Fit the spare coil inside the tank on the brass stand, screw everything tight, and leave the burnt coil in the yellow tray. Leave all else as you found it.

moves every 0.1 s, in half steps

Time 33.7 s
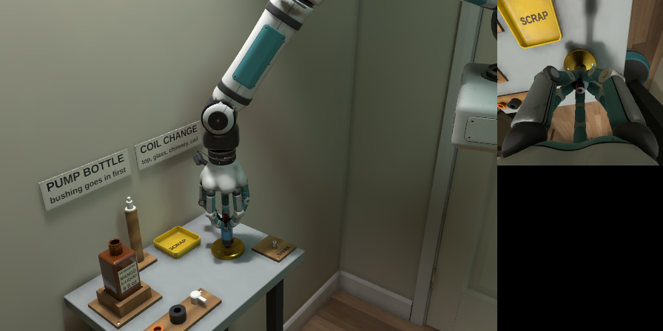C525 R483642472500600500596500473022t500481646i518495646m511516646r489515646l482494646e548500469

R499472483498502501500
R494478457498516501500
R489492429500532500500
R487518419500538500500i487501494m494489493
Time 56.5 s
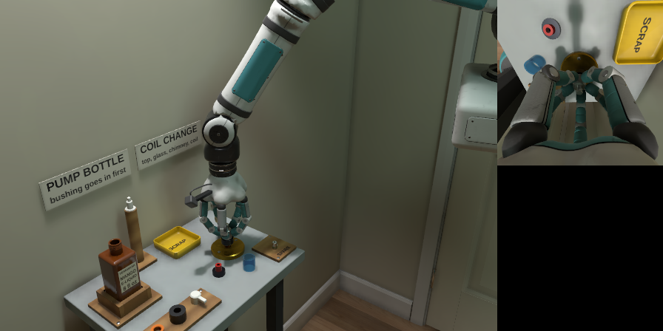C525 R483649472500600500519500598020t500482645i516494644m510514643r491516645l482496644e546506469

R503496501498604501500m501500501
R501498502499604503500l505499498
R501498502501606502500t500496502i504500502m501503503r497502502l497497502
R502496499500604500500i504499502m500501503
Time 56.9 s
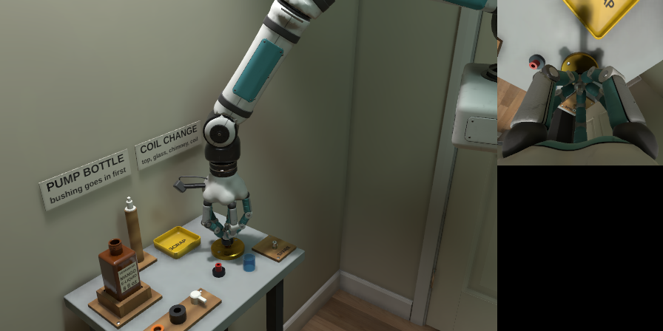C525 R483649472499600500584500555022t500482645i517494645m512515645r490517645l482495645e546506469

R503498501500588500500i504499502m499500502r497501501l497498502
R503498501500548500500m498497501l498499501
Rm497496500r499500500
Rm498497500
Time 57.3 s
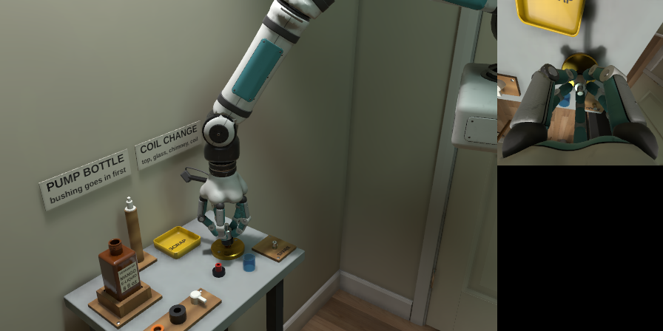C525 R483649472500600500599500517025t500478647i520494646m511515648r488517646l479493647e546506469

R504498500500482500500t500503499i496501498m497496497r502496498l505502498
R503498501500442500500t500507497i491503496m494492494r505492496l509503496
R502498499500410500500t500509496i488504494m492490492r507490494l512504494
R500498500500398500500t500506497
